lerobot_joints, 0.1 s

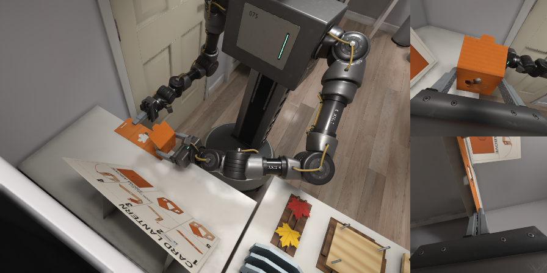R joints -9 8 1 105 -8 -4 99, 557 -270 801, 99 15 1, -1 0 100, 0. L joints 54 22 -70 86 -32 8 -129, 564 -64 860, 13 -93 -34, -99 -14 0, 89. Torso joints 692. Base. Camera 875 316 1592, -48 -33 -81, -65 76 7
{"right_j1.pos": -9.1, "right_j2.pos": 8.0, "right_j3.pos": 1.0, "right_j4.pos": 104.5, "right_j5.pos": -8.1, "right_j6.pos": -3.9, "right_j7.pos": 98.7, "right_grip.pos": 0, "left_j1.pos": 54.0, "left_j2.pos": 22.4, "left_j3.pos": -69.6, "left_j4.pos": 85.6, "left_j5.pos": -32.0, "left_j6.pos": 7.7, "left_j7.pos": -129.3, "left_grip.pos": 81, "t1.pos": 692.2, "forward.pos": 0.0, "left.pos": 0.0, "turn_left.pos": 0.0}

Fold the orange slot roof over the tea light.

{"right_j1.pos": -9.3, "right_j2.pos": 8.6, "right_j3.pos": 0.3, "right_j4.pos": 106.4, "right_j5.pos": -7.4, "right_j6.pos": -5.9, "right_j7.pos": 94.8, "right_grip.pos": 0, "left_j1.pos": 54.0, "left_j2.pos": 22.4, "left_j3.pos": -69.6, "left_j4.pos": 85.7, "left_j5.pos": -32.0, "left_j6.pos": 7.6, "left_j7.pos": -129.3, "left_grip.pos": 79, "t1.pos": 692.2, "forward.pos": 0.1, "left.pos": 0.0, "turn_left.pos": 0.0}
